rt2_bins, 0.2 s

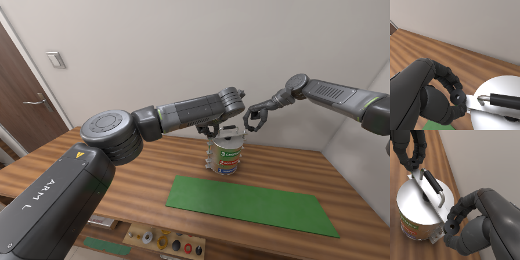R 614 -263 238, -17 17 -97, 71 71 0, 22, tips 15 27 124, 24 63 126, 6 65 125, -10 43 56, -22 42 51. L 592 -74 222, 17 -17 -97, -69 -72 1, 23, tips 16 -27 125, 24 -64 125, 6 -65 125, -10 -42 59, -22 -41 53. Base. Head -1 29. Camera 119 -3 551, 84 -1 -55, -1 -100 0

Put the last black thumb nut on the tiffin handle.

0 137 138 134 128 128 130 235 128 128 128 128 128 128 128 128 128 128 128 128 128 128 128 128 128 128 128 128 128 234 128 128 128 127 127 128 128 128 128 128 128 128 128 128 128 128 128 128 128 128
